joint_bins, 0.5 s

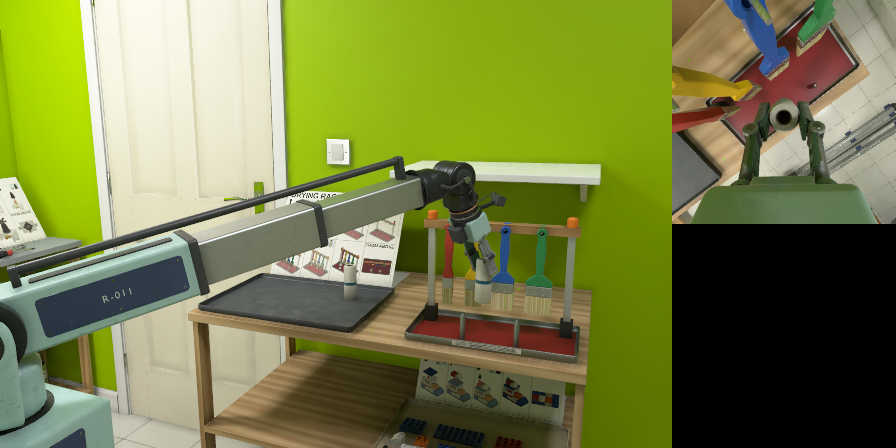R joints 36 100 210 210 1 -75 0, 828 -569 985, 35 -24 -91, -59 -81 -1, 35. Torso joints 545. Base. Camera -462 -796 1337, 89 41 -19, 41 -91 -2

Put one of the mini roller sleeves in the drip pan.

136 123 137 137 128 134 129 58 128 128 128 128
